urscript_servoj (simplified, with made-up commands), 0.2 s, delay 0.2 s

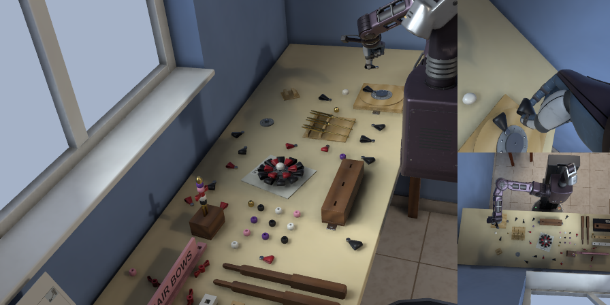R joints 3 113 -34 98 68 -62 105, 328 -604 122, 0 -1 -100, 3 -100 1, 8, tips 13 24 105, 13 52 106, 6 37 60, -8 34 53, -18 33 48. Torso joints 629. Base. Camera -41 1184 1021, 39 -73 -55, -91 -39 -13
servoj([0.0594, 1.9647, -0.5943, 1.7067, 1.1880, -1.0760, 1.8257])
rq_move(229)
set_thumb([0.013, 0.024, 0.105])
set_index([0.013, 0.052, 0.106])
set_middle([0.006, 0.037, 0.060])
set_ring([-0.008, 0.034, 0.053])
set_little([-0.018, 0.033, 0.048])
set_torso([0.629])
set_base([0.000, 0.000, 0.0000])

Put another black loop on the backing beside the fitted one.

servoj([0.0585, 1.8813, -0.7104, 1.8434, 0.9149, -0.9250, 1.8959])
rq_move(255)
set_thumb([0.013, 0.027, 0.105])
set_index([0.013, 0.049, 0.106])
set_middle([0.006, 0.036, 0.060])
set_little([-0.018, 0.033, 0.047])
set_base([0.000, 0.000, -0.0001])
